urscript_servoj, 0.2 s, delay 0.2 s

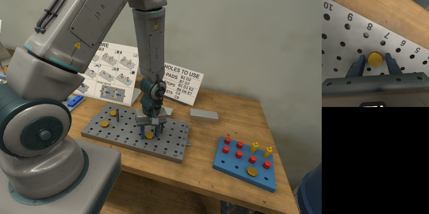R joints 24 37 -2 135 10 8 -66, 372 -153 38, 1 0 -100, -49 87 0, 48. Torso joints 591. Base. Camera -131 -283 552, 80 15 -58, 25 -96 9
servoj([0.4267, 0.6469, -0.0341, 2.3540, 0.1770, 0.1373, -1.1457])
rq_move(144)
set_torso([0.591])
set_base([0.000, 0.000, 0.0000])

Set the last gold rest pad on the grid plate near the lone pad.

servoj([0.4756, 0.5587, -0.0582, 2.3338, 0.1437, 0.2480, -1.1721])
set_base([0.000, 0.000, 0.0002])
